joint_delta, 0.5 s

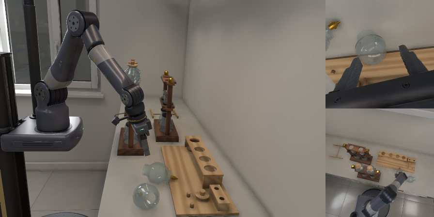R joints 34 40 91 16 40 -57, 480 -241 965, 24 5 -97, -19 98 0, 70. Torso joints 574. Base. Camera 432 -1152 1399, 12 95 -28, 99 -11 5

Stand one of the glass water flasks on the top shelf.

R534525502516459519500 B500500500
